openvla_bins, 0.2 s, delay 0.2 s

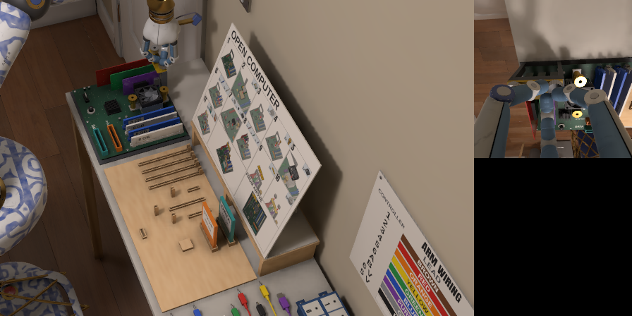R -189 -248 1966, -6 61 79, -16 78 -61, 7, tips 0 -15 145, 2 6 140, -13 -3 142. Base. Camera 1516, 6 -62 -78

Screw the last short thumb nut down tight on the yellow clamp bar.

128 128 128 128 128 128 51 128 128 128 133 128 130 130 132 128 128 128 128
